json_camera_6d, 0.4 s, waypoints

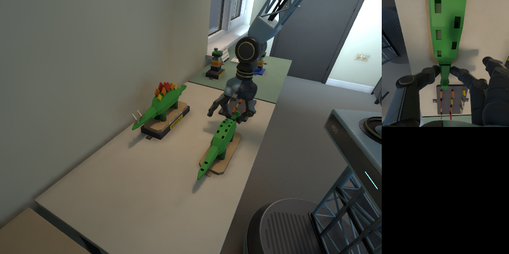R 177 -42 829, -6 77 63, -87 -36 35, 21, tips 0 -24 175, 30 94 176, 0 21 178, -30 99 175. Base. Camera 569, 2 -79 -61
{"arm": {"position": [0.177, -0.042, 0.829], "rotation": [-0.492, 0.524, -0.695, -0.868, -0.355, 0.347], "gripper": 0.021, "thumb": [0.000, -0.024, 0.175], "index": [0.030, 0.094, 0.176], "middle": [0.000, 0.021, 0.178], "ring": [-0.030, 0.099, 0.175]}, "base": [0.000, 0.000, 0.000]}

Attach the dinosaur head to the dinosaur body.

{"arm": {"position": [0.177, -0.041, 0.830], "rotation": [-0.492, 0.524, -0.695, -0.868, -0.356, 0.347], "gripper": 0.025, "thumb": [0.000, -0.027, 0.175], "index": [0.030, 0.098, 0.174], "middle": [0.000, 0.024, 0.178], "ring": [-0.030, 0.102, 0.173]}, "base": [0.000, 0.000, 0.000]}
